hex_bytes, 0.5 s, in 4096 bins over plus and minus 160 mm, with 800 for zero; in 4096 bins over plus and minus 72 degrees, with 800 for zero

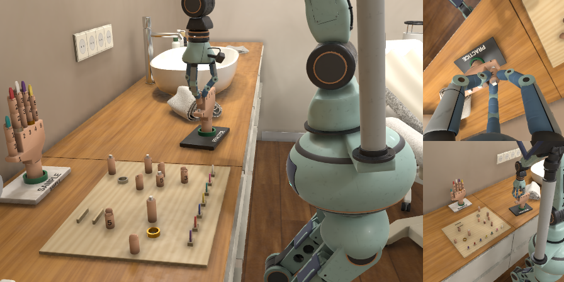R -39 314 1203, -1 100 0, -98 -1 -21, 12, tips 0 -12 146, 13 8 146, -13 7 146. Base. Camera 482, 0 36 93, 100 1 0

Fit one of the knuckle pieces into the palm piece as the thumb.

7EF7FE8F27EB8037E1E01800800800800800800800800800800800800
